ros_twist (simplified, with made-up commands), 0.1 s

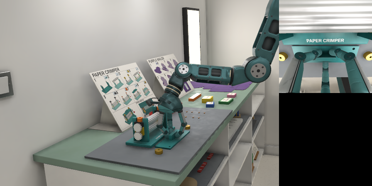R 509 -10 893, 0 0 -100, -84 -54 0, 26, tips 0 -21 153, 18 11 153, -20 11 152. Base. Camera 560 1089 1277, 6 -98 -19, -100 -4 -7

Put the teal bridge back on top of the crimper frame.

twist: {linear: {x: 0.000, y: 0.000, z: 0.000}, angular: {x: 0.00, y: 0.00, z: 0.00}}
gripper: {position: 0.013}
thumb: {thumb_x: 0.000, thumb_y: 0.019, thumb_z: -0.007}
index: {index_x: -0.020, index_y: -0.011, index_z: -0.010}
middle: {middle_x: -0.002, middle_y: -0.001, middle_z: -0.010}
cmd_vel: {linear: {x: 0.000, y: 0.000}, angular: {z: 0.00}}
